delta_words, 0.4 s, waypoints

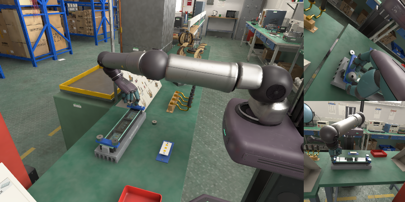R -92 461 798, 0 100 2, 92 0 -39, 38, tips 15 21 124, 24 73 125, 6 74 125, -10 40 66, -22 39 60. Base. Camera 1376, 2 49 87, 100 -4 0

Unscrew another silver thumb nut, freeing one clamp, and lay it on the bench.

R right 2 up 2 away 2 tipnear 1 cw 58 tipleft 1 open 1t500500500i500500500m501500500r500500500l500500500 B500500500
